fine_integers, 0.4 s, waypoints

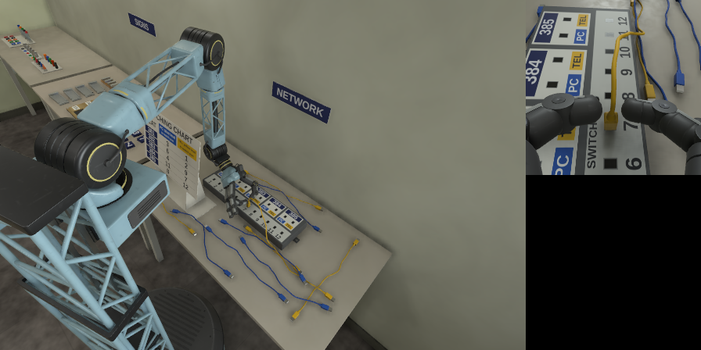R 522 -210 88, -32 -79 -52, -93 37 1, 17, tips 0 -22 157, 30 97 175, 0 18 159, -30 96 176. Base. Camera -250 -558 1050, 68 26 -69, 41 -91 6
52173,-21033,8798,12372,-18170,6804,1661,0,-2238,15656,3034,9676,17525,0,1753,15924,-3034,9625,17581,0,0,0

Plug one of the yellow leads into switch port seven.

52132,-21060,8817,12292,-18071,6808,1616,0,-2023,15800,3034,12458,15724,0,1814,16054,-3034,12450,15712,-3,0,0
